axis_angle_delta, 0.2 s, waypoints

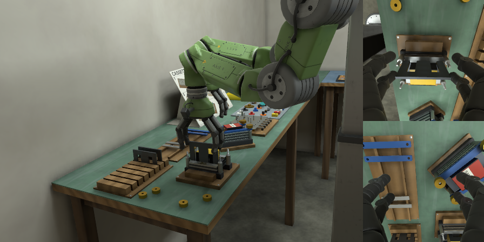R 433 -217 129, 0 0 -100, -100 0 0, 106, tips 18 -61 147, 18 61 147, -18 61 147, -18 -61 147. L 311 99 119, -1 0 -100, 100 0 -1, 90, tips 18 53 147, 18 -53 147, -18 -54 147, -18 54 146. Base. Camera -119 898 464, 50 -82 -28, -86 -50 -7

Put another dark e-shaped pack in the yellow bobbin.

right position: 0.0 0.0 0.0; gripper: 10.6; index: 0.0 0.0 0.0; middle: 0.0 0.0 0.0; ring: 0.0 0.0 0.0
left position: 0.0 -0.1 -0.5; rotation: -0.63 -0.75 -0.20 0.2; gripper: 9.0; thumb: 0.0 0.1 0.0; index: 0.0 0.0 0.0; middle: 0.0 1.1 0.1; ring: 0.0 -1.1 0.1
base: 0.0 0.0 0.0
